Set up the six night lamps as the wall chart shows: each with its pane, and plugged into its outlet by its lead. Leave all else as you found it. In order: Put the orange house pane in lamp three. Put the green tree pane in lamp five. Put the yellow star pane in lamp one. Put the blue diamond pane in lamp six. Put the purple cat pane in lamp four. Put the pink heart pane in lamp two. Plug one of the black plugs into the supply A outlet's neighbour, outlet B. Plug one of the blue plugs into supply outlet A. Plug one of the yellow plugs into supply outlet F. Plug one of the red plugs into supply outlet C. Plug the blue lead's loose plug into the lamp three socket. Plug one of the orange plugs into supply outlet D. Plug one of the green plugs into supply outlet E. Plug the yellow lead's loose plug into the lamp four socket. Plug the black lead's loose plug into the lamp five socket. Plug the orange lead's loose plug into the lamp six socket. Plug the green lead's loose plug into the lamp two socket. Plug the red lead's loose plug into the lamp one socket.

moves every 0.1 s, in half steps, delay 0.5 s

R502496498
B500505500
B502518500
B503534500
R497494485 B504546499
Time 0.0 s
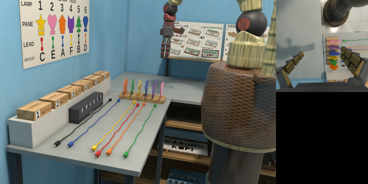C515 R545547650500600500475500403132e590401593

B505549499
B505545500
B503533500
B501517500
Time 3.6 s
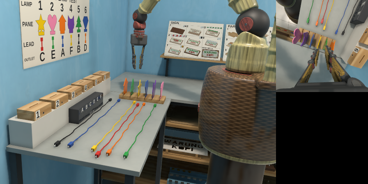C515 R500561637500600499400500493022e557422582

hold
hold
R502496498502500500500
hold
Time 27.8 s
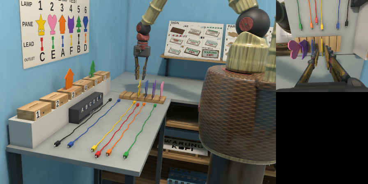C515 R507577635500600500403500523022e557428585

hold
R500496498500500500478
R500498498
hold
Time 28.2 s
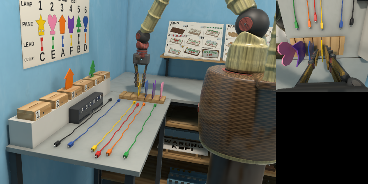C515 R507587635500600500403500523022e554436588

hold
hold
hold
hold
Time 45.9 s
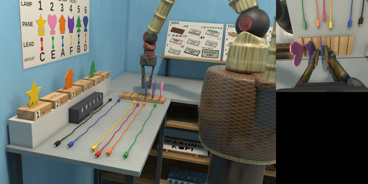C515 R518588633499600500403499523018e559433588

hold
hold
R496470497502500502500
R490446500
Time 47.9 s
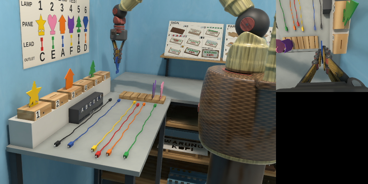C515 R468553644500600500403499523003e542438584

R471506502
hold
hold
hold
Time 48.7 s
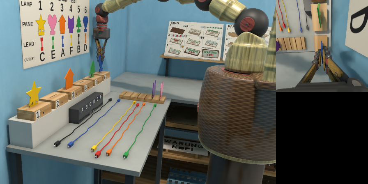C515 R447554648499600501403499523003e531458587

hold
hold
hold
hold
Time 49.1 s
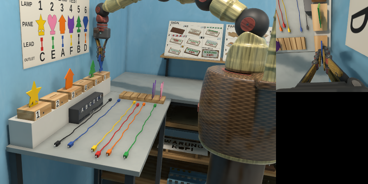C515 R447554648499600501403499523003e531458587

R505504495
R507510493
R507510493
R505504497
R500502498
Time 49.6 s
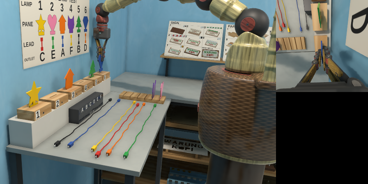C515 R447554648499600501403499523003e531458586

R500504498
R498504498
R498506498
R501510496
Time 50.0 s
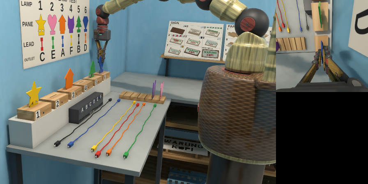C515 R448557647499600501403499523003e531458586

R503514496
R503520496
R503526495
hold
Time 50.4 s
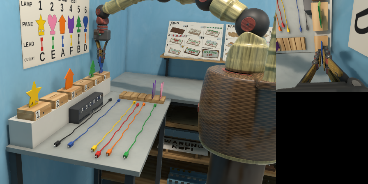C515 R447557648499600501403499523003e530459587

hold
R503516496
R505504495
R505494495
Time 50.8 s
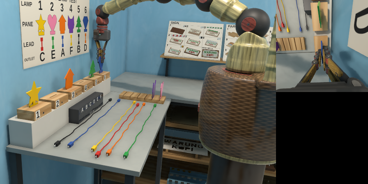C515 R447557648499600501403499523003e530461587

R505486495
hold
hold
hold
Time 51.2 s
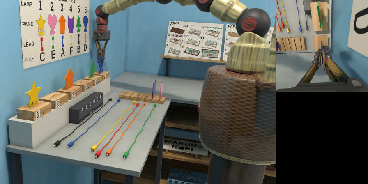C515 R447557648499600501403499523003e530462587

R503494496
hold
R503498496
R505500497
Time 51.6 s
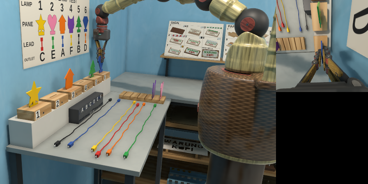C515 R447556648499600501403499523003e531458586

R505502497
R503502496
R501502496
R498500498
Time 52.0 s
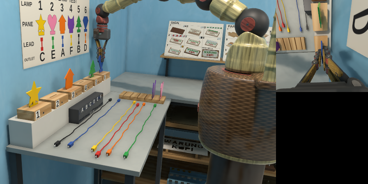C515 R447555648499600501403499523003e531458586

R498500498
R500502498
R503502496
R505504497
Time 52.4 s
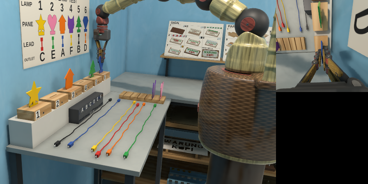C515 R447556648499600501403499523003e531458586

R505508497
R505508497
R505506497
hold
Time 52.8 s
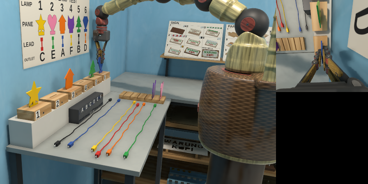C515 R447558648499600501403499523003e530460587

hold
R503498496500500500516
R503496496
hold
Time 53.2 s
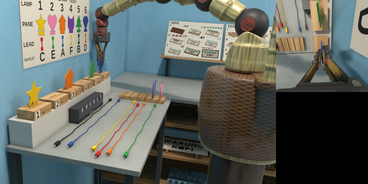C515 R447560648499600501403499523003e530461587

hold
hold
hold
hold
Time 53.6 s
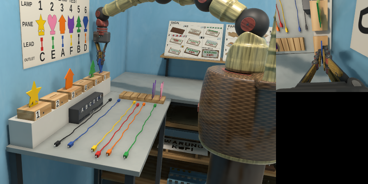C515 R447560648499600501403499523003e530461587

hold
hold
hold
hold
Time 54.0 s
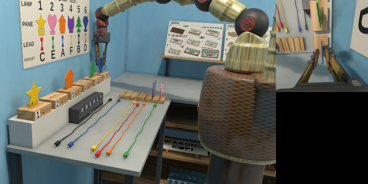C515 R447560648499600501403498523022e530461587

hold
R505494495
R505492495
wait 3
R503466496
R507434497500500498500
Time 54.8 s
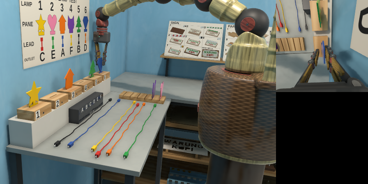C515 R447560648499600501403499523022e530460587

R524414494
R547424487498500498500
R575452482
R598488477
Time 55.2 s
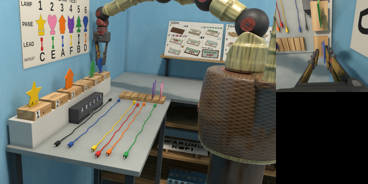C515 R447559648499600501403498523022e530460587

R609518477
R605528476
R601536475
R600538477
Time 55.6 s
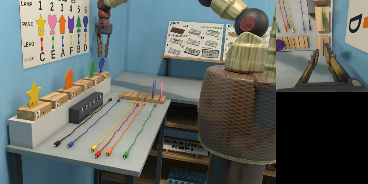C515 R452545647499600501403499523022e535448585

R600538477
R603538476
R603538476
R602538477
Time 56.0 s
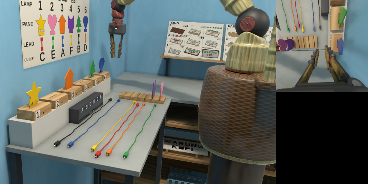C515 R473547642499600501403499523022e546432581

R600538477
R600538477
R596536476
R588534479
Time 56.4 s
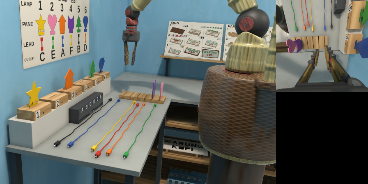C515 R493556637499600501403499523022e556424580

R564524484
R541514490
R519504496
hold
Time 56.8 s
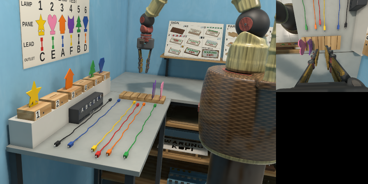C515 R514565633499600500403499523022e564420579

hold
hold
hold
hold
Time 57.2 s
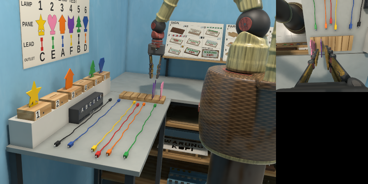C515 R528571629499600500403499523022e570419580

hold
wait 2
R501516504502502500500
R500538508
R501554506
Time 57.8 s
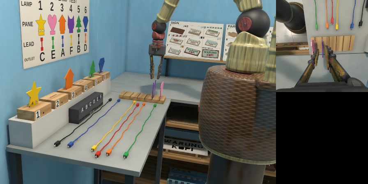C515 R529572629500600500403500523022e570419580

R500556502
R503550496
R501536496502500502500
R503518496
hold
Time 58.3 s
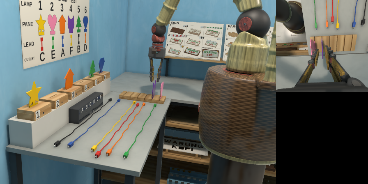C515 R529579631500600501403500524022e567424584

R502496498
R500496498500500500478
hold
hold
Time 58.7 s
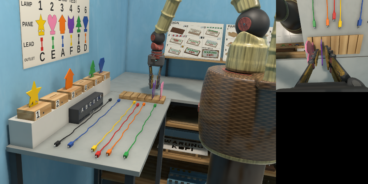C515 R529588631500600501403500524022e565429587

hold
hold
hold
hold
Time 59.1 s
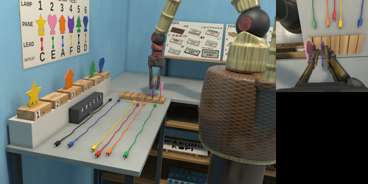C515 R529588631500600501403499524022e565430587

hold
hold
hold
R499470496
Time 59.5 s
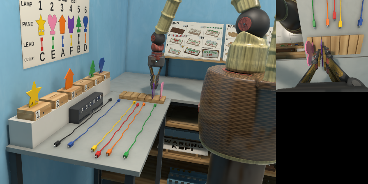C515 R529588631500600501403499524004e565430587

R491444492
R462438476
R435452459
R416460451
R412462450
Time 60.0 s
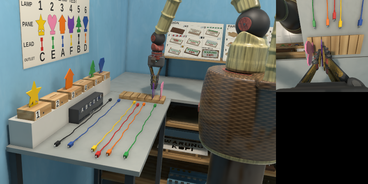C515 R529588631500600501403500524003e565429586

R414462448
R416460449
R416460449
R416462449
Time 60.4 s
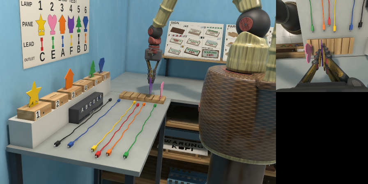C515 R519577625500600501403500524003e562423578

R414462448500498502500
R414462448
R414460448
R416462449
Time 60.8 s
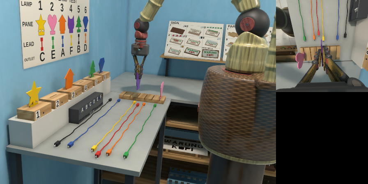C515 R503570616500600501403500524003e556422572

R414460450
R416464449
R414462448
R416464451
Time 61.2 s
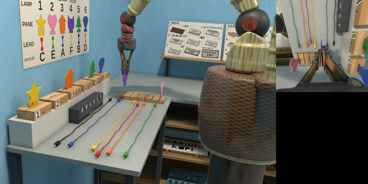C515 R484563606500600501403499523003e550422565

R417474455
R418486461
R423500468
R428508473
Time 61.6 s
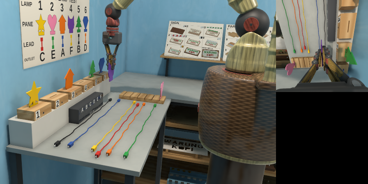C515 R463555594500600501403500523003e540425557

R439514480
R452512484
R473504493499500504500
hold
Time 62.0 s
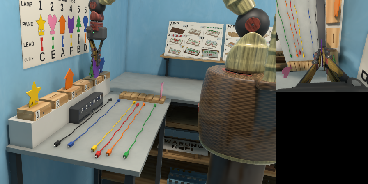C515 R447551586500600501403500523003e534430554

hold
hold
hold
hold
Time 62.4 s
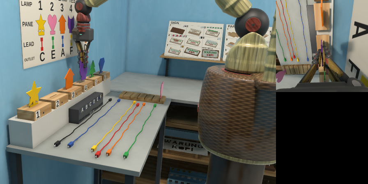C515 R433553582500600501403500523003e525440552

R502498502
R501498504
hold
hold
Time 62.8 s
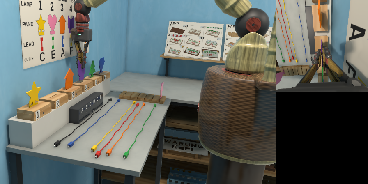C515 R432553582499600501403498523003e525440552

hold
R504504503
R503512505
R504512503
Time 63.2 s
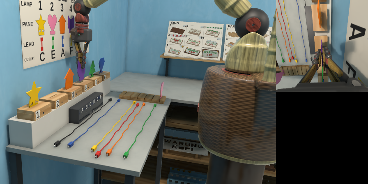C515 R431554582499600501403499523003e524441553

R504506503
R502502500
R502500500
R500500500
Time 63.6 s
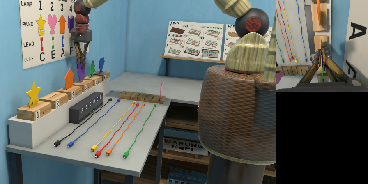C515 R431555582499600501403499523003e524441553

R500500502
R502504502
R502506500
R504508501
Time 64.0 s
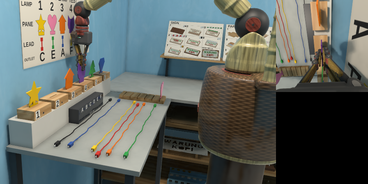C515 R431557583499600501403499523003e524442553

R504510501
hold
hold
R504500501500500500516
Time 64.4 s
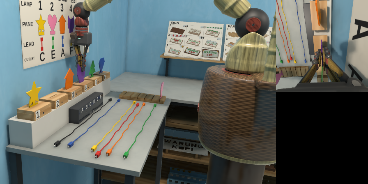C515 R431558583499600501403499523003e523444553

R504498501
hold
hold
hold
hold
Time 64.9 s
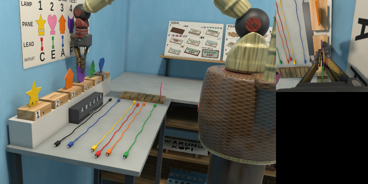C515 R431560583499600501403499523003e523444554

hold
hold
hold
hold
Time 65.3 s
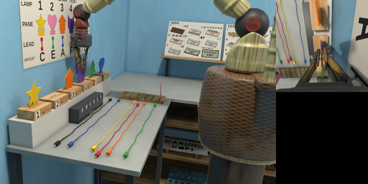C515 R431560583499600501403499523021e523444554

hold
hold
R504494499
hold
R504494499
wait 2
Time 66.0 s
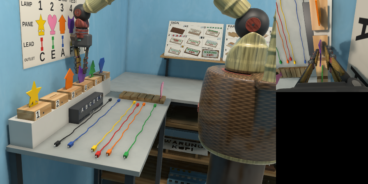C515 R431560583499600501403499523022e523444554

R506468509
R510438520
R521416529
R543422531
R569448532
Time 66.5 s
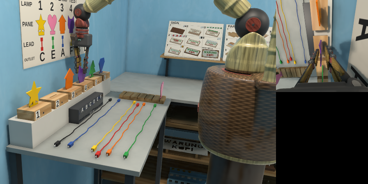C515 R431560583499600501403499523022e523444553

R593482533
R604510533498500498500
R601516536
R599522538
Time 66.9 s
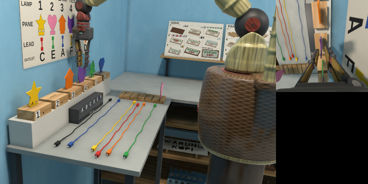C515 R434548587498600501403498523022e529434555

R599526538
R600526538
R600526538
R599526538
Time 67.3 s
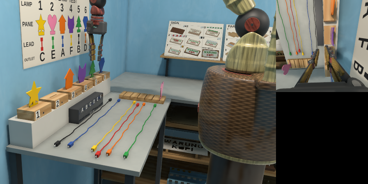C515 R451544592498600501403498523022e538425556

R599528538
R596526539
R596526539
R599528538
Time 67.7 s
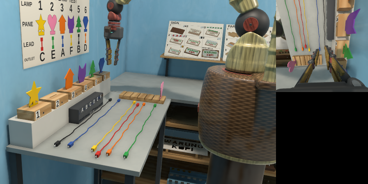C515 R471550600499600500403499523022e548419560

R599526536
R599526536
R597526538
R597528536
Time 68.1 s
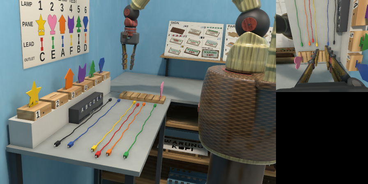C515 R494557609499600500403499523022e559416566

R593526535
R586522531
R574518527
R553512519
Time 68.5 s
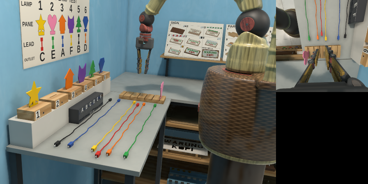C515 R513563616499600500403499523022e565415570

R533508509
R514500503
hold
hold
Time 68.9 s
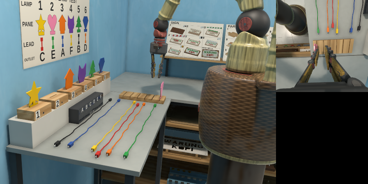C515 R532569624499600500403499523022e573416577

hold
hold
hold
R500498498
